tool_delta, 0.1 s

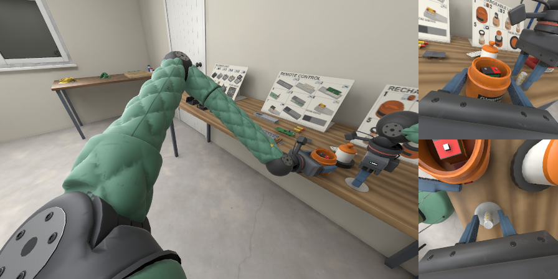R 524 401 360, 0 100 0, 79 0 61, 42. L 438 384 443, 95 17 27, 27 0 -96, 83. Base. Camera 426, 0 54 84, 100 1 0

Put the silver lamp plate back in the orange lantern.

R500500500500500500460 L500500500500500500490 B500500500
